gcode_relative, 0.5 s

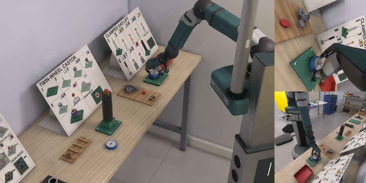R 635 300 46, 31 -22 -92, 57 82 0, 33, tips 15 13 124, 15 77 125, 6 45 63. Base. Camera -1291 923 1374, 78 -21 -59, -27 -96 -1

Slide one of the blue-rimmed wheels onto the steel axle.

G91 G1 X-0.1 Y-0.1 Z-13.8 A0.0 B0.0 C0.0 S17.4
M100 (thumb) 1.0 -0.4 -0.3
